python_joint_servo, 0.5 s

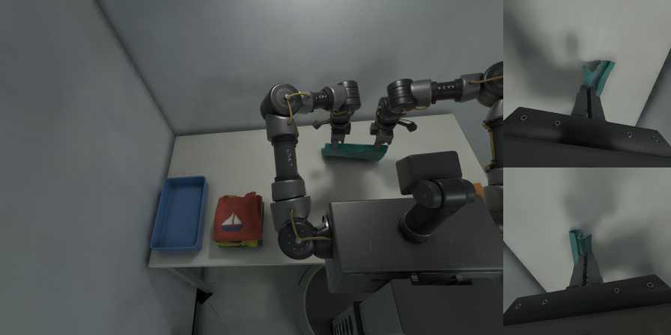R joints 116 11 -110 102 -70 22 99, 498 -85 152, 0 0 -100, -99 15 1, 4. L joints 116 8 -113 96 -69 24 78, 521 75 152, 0 0 -100, 99 -15 0, 4. Torso joints 634. Base. Camera -182 278 1074, 55 13 -83, 1 -99 -14
right.servo_j([2.025, 0.196, -1.922, 1.789, -1.219, 0.383, 1.730])
right.gripper.move(0.004)
left.servo_j([2.032, 0.138, -1.975, 1.668, -1.198, 0.425, 1.369])
left.gripper.move(0.004)
torso.move(0.634)
base.move(0.000, 0.000, 0.000)

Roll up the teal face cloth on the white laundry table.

right.servo_j([2.187, 0.204, -1.921, 1.855, -1.186, 0.525, 1.744])
right.gripper.move(0.001)
left.servo_j([2.175, 0.171, -1.930, 1.778, -1.209, 0.534, 1.495])
left.gripper.move(0.001)
